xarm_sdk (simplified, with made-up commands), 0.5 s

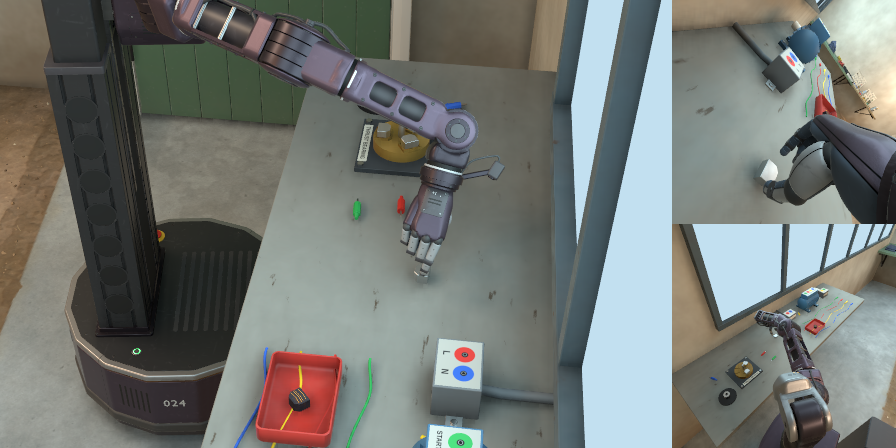R 484 -558 42, -13 4 -99, -28 -96 0, 22, tips 12 15 104, 13 63 106, 5 36 62, -8 34 56, -18 32 50. Base. Camera 322 -1759 1148, 1 76 -65, 100 -2 -1
arm.set_servo_cartesian([484.0, -558.1, 41.6, 180.0, 8.0, -16.5])
arm.set_gripper_position(231)
arm.move_thumb(12.2, 15.3, 104.3)
arm.move_index(12.5, 63.2, 105.7)
arm.move_middle(5.1, 36.3, 62.4)
arm.move_ring(-8.2, 34.1, 55.6)
arm.move_little(-17.9, 32.4, 49.7)
base.move(0.0, 0.0, 0.0)

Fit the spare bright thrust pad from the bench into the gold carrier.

arm.set_servo_cartesian([481.0, -557.8, 18.2, 180.0, 8.0, -16.5])
arm.set_gripper_position(149)
arm.move_thumb(12.2, 20.3, 104.3)
arm.move_index(12.5, 57.2, 105.7)
arm.move_middle(4.8, 36.8, 62.2)
arm.move_ring(-8.2, 34.1, 55.7)
arm.move_little(-17.7, 32.5, 49.7)
base.move(0.0, -0.2, 0.0)
